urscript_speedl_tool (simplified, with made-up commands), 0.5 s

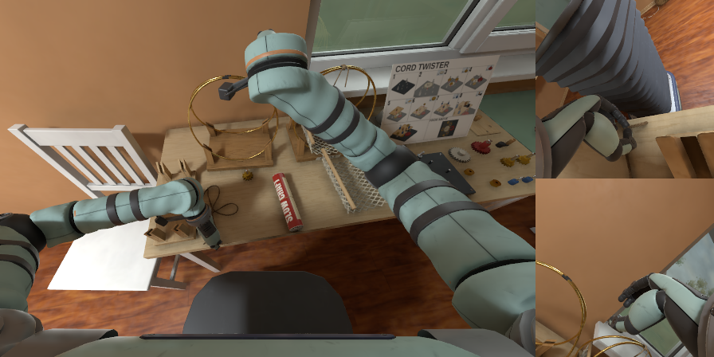R -2 213 422, 0 81 59, -2 -59 81, 26, tips 13 20 104, 18 59 106, 4 59 105. L -168 586 156, -14 98 15, -67 -21 71, 0, tips 15 -31 91, 16 -43 92, 5 -37 57. Base. Head 0 50. Camera 1356, 0 84 54, 100 0 0

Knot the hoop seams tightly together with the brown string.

right: speedl(in_tool([0.000, 0.000, 0.000, 0.00, 0.00, 0.00]), a=5)
right: rq_move(188)
right: set_thumb([-0.001, 0.007, -0.001])
right: set_index([0.000, -0.010, -0.001])
right: set_middle([0.000, -0.003, 0.000])
left: speedl(in_tool([-0.003, 0.007, -0.014, 0.00, 0.00, -0.01]), a=5)
left: rq_move(253)
left: set_thumb([0.000, -0.005, -0.003])
left: set_index([0.000, 0.003, -0.002])
left: set_middle([0.000, -0.001, -0.008])
set_base([0.000, 0.000, 0.000])
set_head([0.00, 0.00])
